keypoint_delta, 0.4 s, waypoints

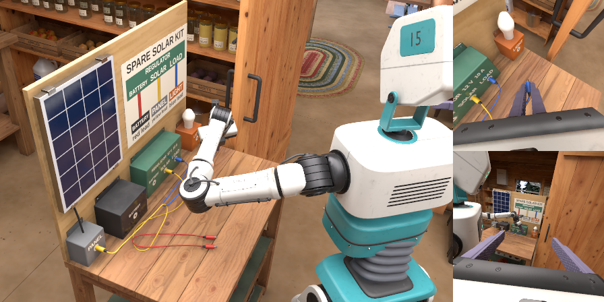R 699 620 1214, -97 15 18, 18 0 98, 128. L 15 938 1299, -5 85 52, 95 -13 30, 13. Base. Camera 1061, 4 59 81, 100 -7 0

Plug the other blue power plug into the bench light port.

R500500500501500500500500500 L520531606424500487459498477 B500500500
